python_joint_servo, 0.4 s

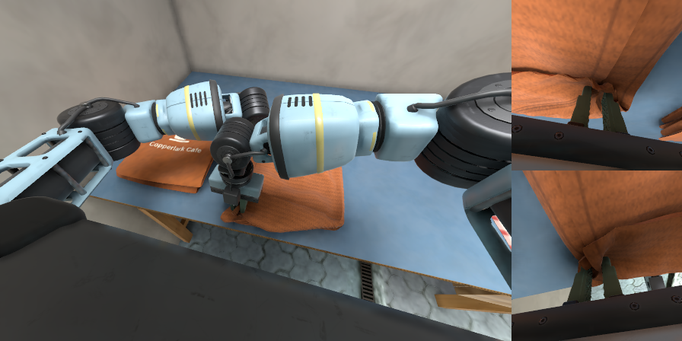R joints 127 -6 -106 92 -75 72 94, 368 108 827, -15 1 -99, -1 -100 -1, 15. L joints 107 26 -85 90 54 -78 -113, 630 107 822, 44 0 -90, 0 100 0, 17. Torso joints 359. Base. Head 14 54. Camera 201 18 1250, 56 14 -81, 25 -97 0
right.servo_j([2.216, -0.099, -1.851, 1.607, -1.312, 1.255, 1.639])
right.gripper.move(0.015)
left.servo_j([1.873, 0.452, -1.491, 1.574, 0.948, -1.357, -1.979])
left.gripper.move(0.017)
torso.move(0.359)
base.move(0.000, 0.000, 0.000)
head.move(0.250, 0.951)

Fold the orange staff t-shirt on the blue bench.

right.servo_j([2.214, -0.090, -1.856, 1.619, -1.318, 1.248, 1.642])
right.gripper.move(0.007)
left.servo_j([1.870, 0.443, -1.492, 1.565, 0.943, -1.353, -1.977])
left.gripper.move(0.007)
head.move(0.249, 0.948)
